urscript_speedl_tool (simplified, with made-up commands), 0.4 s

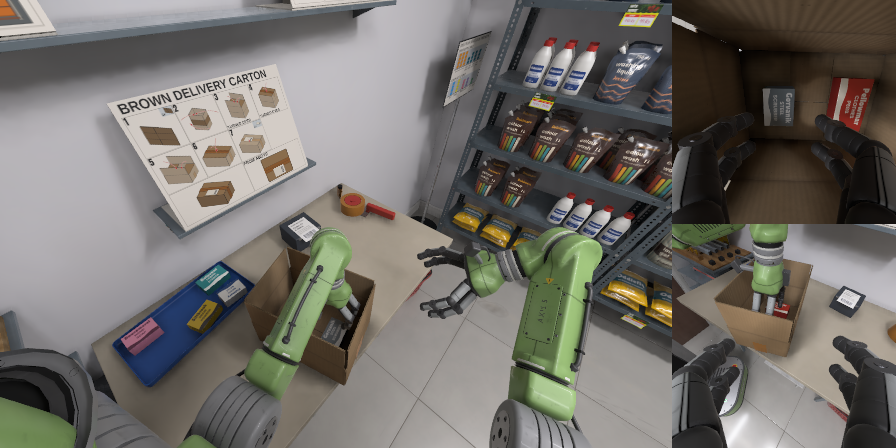R 208 516 358, -77 61 18, 15 -10 98, 110, tips 18 -63 147, 18 63 147, -18 63 147, -18 -63 146. L -10 656 364, 1 100 1, -90 0 43, 68, tips 18 42 146, 18 -42 146, -18 -42 146, -18 42 146. Base. Camera 785, 0 68 73, 100 0 0

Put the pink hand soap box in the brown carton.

right: speedl(in_tool([0.000, 0.000, 0.000, 0.00, 0.00, 0.00]), a=5)
right: rq_move(35)
right: set_thumb([0.000, 0.000, 0.000])
right: set_index([0.000, 0.000, 0.000])
right: set_middle([0.000, 0.000, 0.000])
right: set_ring([0.000, 0.000, 0.000])
left: speedl(in_tool([-0.001, 0.007, -0.220, 0.00, -0.49, 0.00]), a=5)
left: rq_move(117)
left: set_thumb([0.000, 0.000, 0.000])
left: set_index([0.000, 0.000, 0.000])
left: set_middle([0.000, 0.000, 0.000])
left: set_ring([0.000, 0.000, 0.000])
set_base([0.000, 0.000, 0.000])
